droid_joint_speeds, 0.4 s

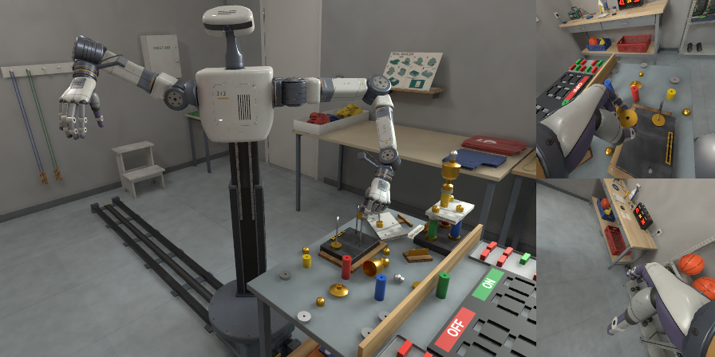R joints -8 119 22 112 100 -58 36, 501 -359 550, 0 0 -100, 100 0 0, 96, tips 15 -12 123, 21 106 124, 4 106 125, -13 107 122, -28 104 102. L joints 90 105 -132 104 -36 24 128, 330 458 172, -4 -41 -91, -99 12 -1, 21, tips 15 -21 124, 15 -71 125, 6 -44 65, -10 -43 57, -21 -41 52. Torso joints 868. Base. Camera 1429 166 775, -92 -4 -38, -3 100 -3

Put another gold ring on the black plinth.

[0.00, 0.00, 0.00, 0.00, 0.00, 0.00, 0.00, 0.00, 0.000, 0.000, 0.000, 0.000, 0.000, 0.000, 0.000, 0.000, 0.000, 0.000, 0.000, 0.000, 0.000, 0.000, 0.000, 0.09, -0.37, -0.57, -0.26, 1.46, -0.16, -1.37, 0.94, 0.000, 0.000, 0.000, 0.000, 0.000, 0.000, 0.000, 0.000, 0.000, 0.000, 0.000, 0.000, 0.000, 0.000, 0.000, 0.000, 0.000, 0.000, 0.000]
